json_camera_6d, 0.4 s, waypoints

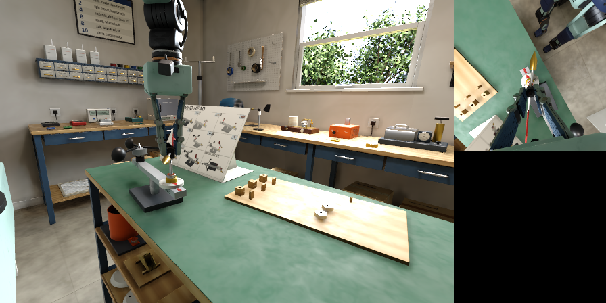R -136 -13 519, -2 97 22, -88 8 -46, 19. Base. Camera 294, 2 -97 -23
{"arm": {"position": [-0.136, -0.013, 0.519], "rotation": [0.469, 0.208, -0.858, -0.883, 0.083, -0.462], "gripper": 0.019}, "base": [0.000, 0.000, 0.000]}

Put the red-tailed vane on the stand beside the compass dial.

{"arm": {"position": [-0.136, -0.002, 0.521], "rotation": [0.469, 0.208, -0.858, -0.883, 0.084, -0.462], "gripper": 0.010}, "base": [0.000, 0.000, 0.000]}
